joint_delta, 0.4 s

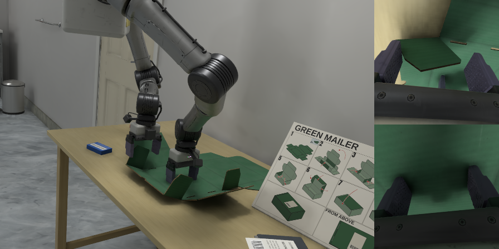R joints 56 19 -125 92 46 -53 -21, 313 -86 15, 0 0 -100, -86 -51 0, 85. L joints 21 17 -91 107 22 -89 32, 172 -16 74, -2 -1 -100, 86 51 -2, 94. Torso joints 543. Base. Camera 159 -1278 542, 12 96 -27, 99 -9 11

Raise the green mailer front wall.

R489497497485493509500501 L528526524526527483481499 T499 B500500500
